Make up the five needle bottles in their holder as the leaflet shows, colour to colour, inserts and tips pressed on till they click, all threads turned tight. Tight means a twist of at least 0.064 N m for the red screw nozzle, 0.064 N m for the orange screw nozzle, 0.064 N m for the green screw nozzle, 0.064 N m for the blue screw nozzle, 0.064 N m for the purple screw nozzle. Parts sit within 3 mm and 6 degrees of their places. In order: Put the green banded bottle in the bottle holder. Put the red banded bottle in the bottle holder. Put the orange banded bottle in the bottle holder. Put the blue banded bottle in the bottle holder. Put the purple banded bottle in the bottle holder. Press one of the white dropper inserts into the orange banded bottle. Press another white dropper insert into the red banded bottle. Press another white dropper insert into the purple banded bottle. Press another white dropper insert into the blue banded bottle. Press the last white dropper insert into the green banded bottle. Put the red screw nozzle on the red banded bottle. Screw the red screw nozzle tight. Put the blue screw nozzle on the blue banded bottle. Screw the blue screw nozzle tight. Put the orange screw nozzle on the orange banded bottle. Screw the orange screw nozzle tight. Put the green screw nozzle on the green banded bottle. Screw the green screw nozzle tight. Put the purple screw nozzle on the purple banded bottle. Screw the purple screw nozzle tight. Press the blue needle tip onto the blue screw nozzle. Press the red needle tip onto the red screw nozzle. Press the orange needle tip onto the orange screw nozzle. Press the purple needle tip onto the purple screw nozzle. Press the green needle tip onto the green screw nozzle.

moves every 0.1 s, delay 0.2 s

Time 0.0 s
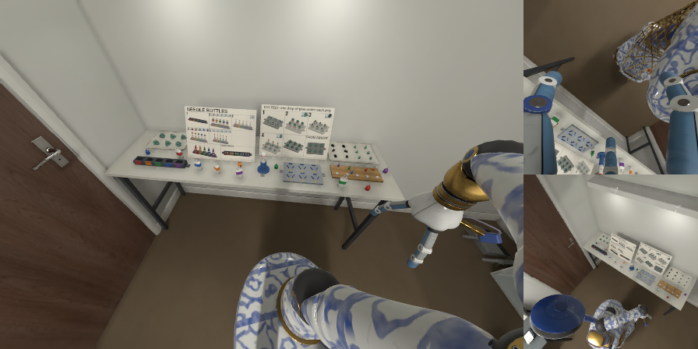C547 R596609303500600501402500480142t500418647i571541647m429541647e544535241

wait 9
R500500502
R501504509500502500500t500506500i495497500m505497500
R502508519500505500500t500512500i490494500m510494500
R503513531500508500500t500511500i490494500m510494500
R504517539500510500500t500509499i491495499m509495499
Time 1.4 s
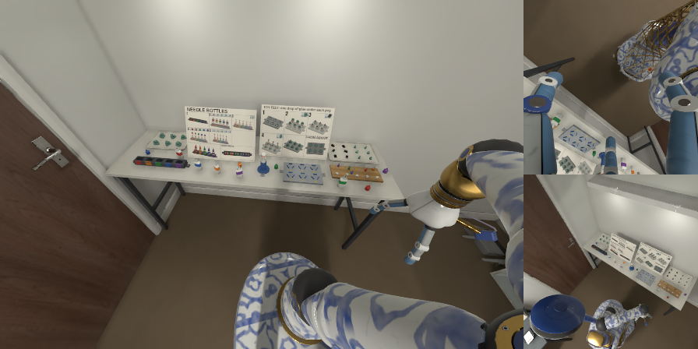C547 R596611306500600501402500482141t500422647i568539647m432539647e545534243

R503517538500509500500t500506500i491495500m509495500
R503513533501508499500t500505500i490495500m510495500e466498580
R505512530501508499500t500506500i490494500m510494500e469507576
R506517535501509499500t500507500i490494500m510494500e483515568
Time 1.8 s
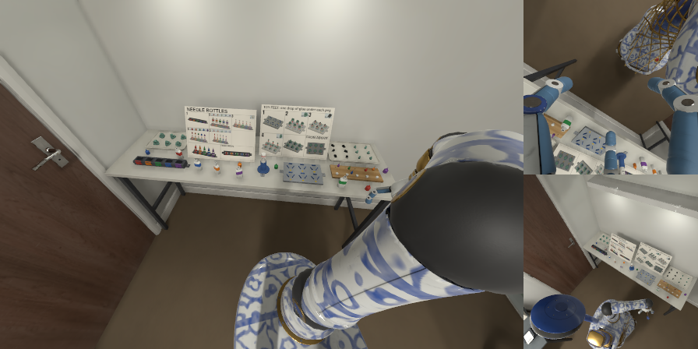C547 R597617321499600500400499496114t500434647i555532647m445532647e540530269

R507522543501511500500t500508500i490494500m510494500
R506523549501512500500t500508500i490494499m510494499
R505524551501513500500t500508500i490494496m510494496
R505524551501513500500t500508500i490494491m510494491e505529547
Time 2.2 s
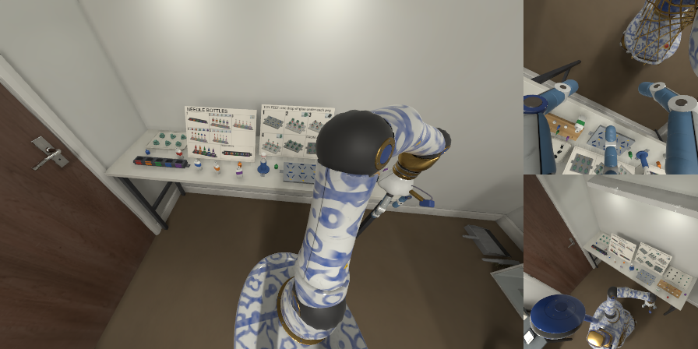C547 R600624338500600500401500511090t500442647i544525647m456525647e531536301

R505524551501513500500t500509500i489494487m511494487e506532544
R505524551501513500500t500510498i490494490m510494490e509532538
R505523551501513500500t500512492i490494494m510494494e511533533
R505523551501513500500t500512488i491495498m509495498e513535530
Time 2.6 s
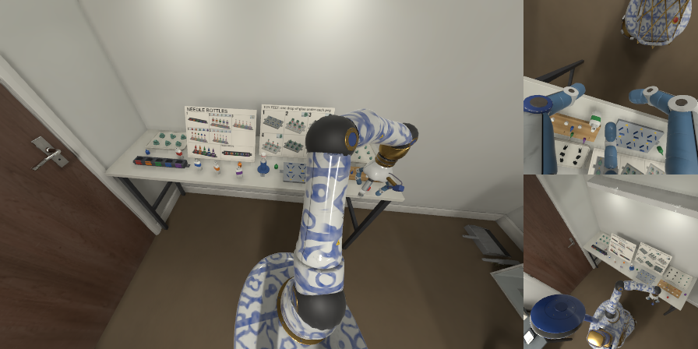C547 R603634361500600499405500530061t500453647i530517636m470517636e533549323

R505524551502513500500t500511488i495497499m505497499e515537528
R505523547502512500500t500510493i496498500m504498500
R504522541501511501500t500508497
R503520532501509501500t500507499
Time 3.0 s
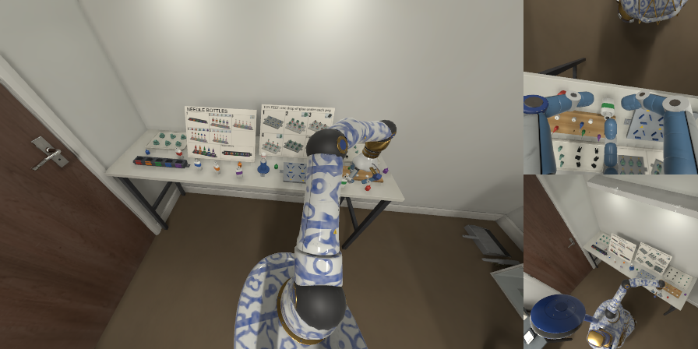C547 R605644384500600499412501548038t500468634i521512633m479512633e539566337

R502517522502507500500t500505500
R502511512502505500500t500497501i499499499m501499499
R501505505t500503500i499500500m501500500
R500501501
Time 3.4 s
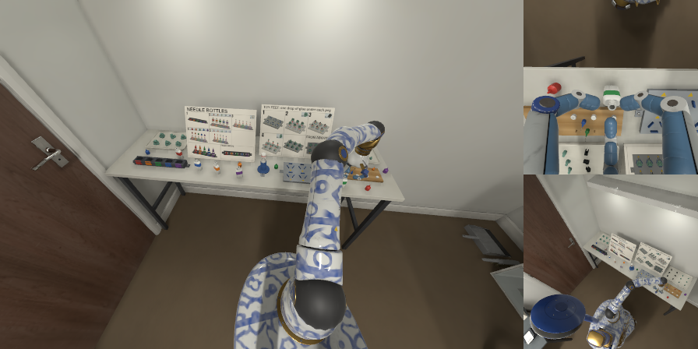C547 R606652396500600499419501559030t500476633i519511633m481511633e546579344

hold
hold
hold
R500504505i501500500
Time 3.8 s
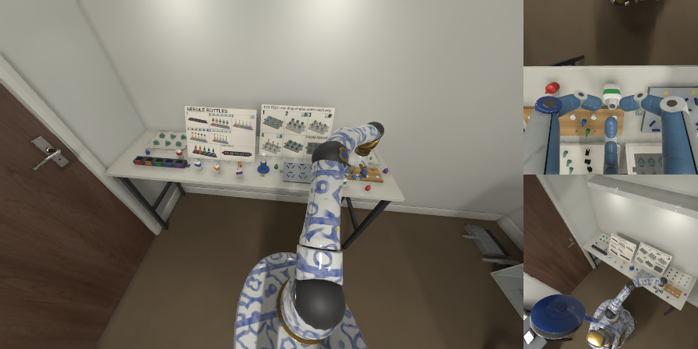C547 R606653397500600500420500559028t500478633i519511633m481511633e547580344

R499509509
R500514508m499500500
R500515506
R500513503
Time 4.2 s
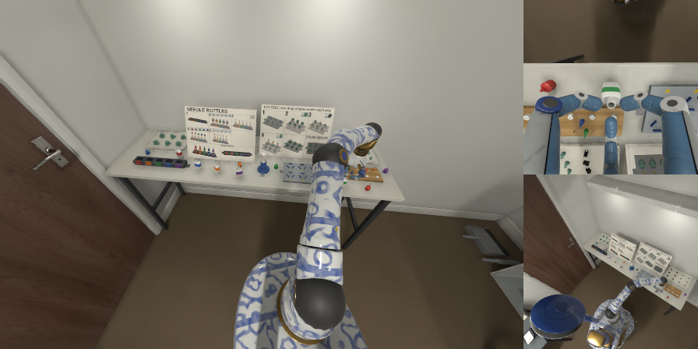C547 R606655400500600500420500559028t500478633i519511633m481511633e548582345

R499510501
R499505500
R500501500
hold
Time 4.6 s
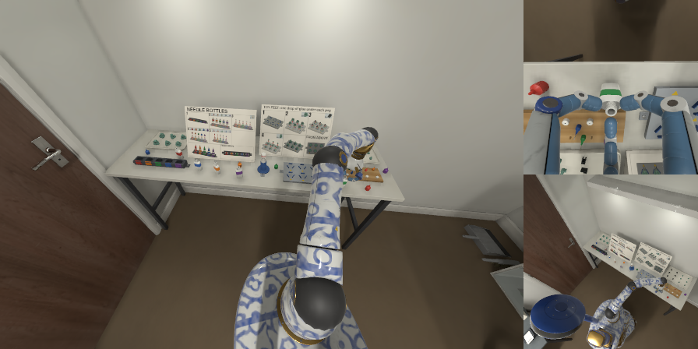C547 R606661401500600500420500559028t500478633i519511633m481511633e549585346

Rt500503500i497498500m503498500
Rt500505500i495497500m505497500
hold
Rt500504500i495497500m505497500
Rt500503500i495497500m505497500
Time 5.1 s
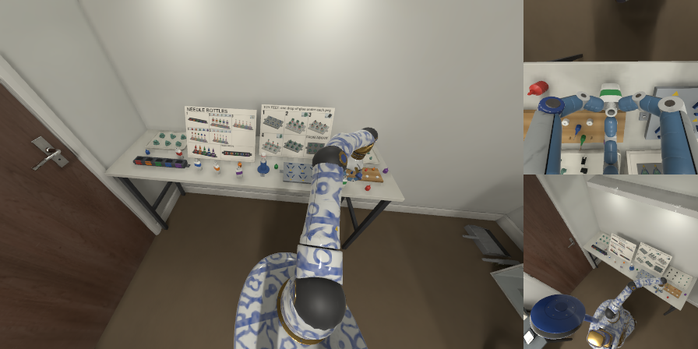C547 R606661401500600500420500559020t500483633i516509633m484509633e549585346

Rt500503500i495497500m505497500
Rt500504500i495497500m505497500
Rt500500499i499499499m501499499
Rt500503497i494497495m506497495
